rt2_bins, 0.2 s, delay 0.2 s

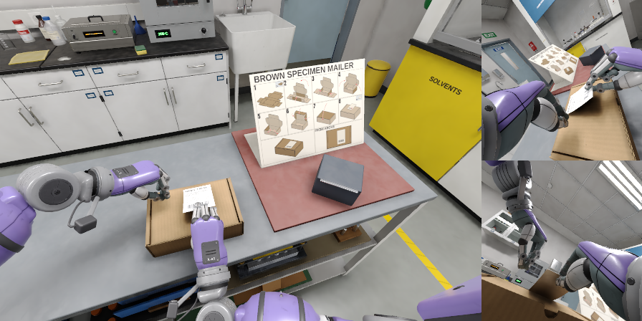R 435 -10 114, 94 -4 -33, 32 -13 94, 0, tips 15 44 124, 16 53 125, 6 45 62, -10 43 56. L 496 69 121, 12 -23 -97, -45 85 -26, 0, tips 15 -41 125, 21 -51 126, 4 -50 125, -12 -51 122. Base. Head -17 46. Camera 144 -24 561, 67 -21 -72, -30 -96 0

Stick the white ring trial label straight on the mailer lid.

0 126 127 122 130 148 128 254 128 128 128 128 128 128 128 128 128 128 128 128 127 124 125 128 128 128 255 128 128 128 128 128 128 128 128 128 128 128 128 128 128 128 128 128
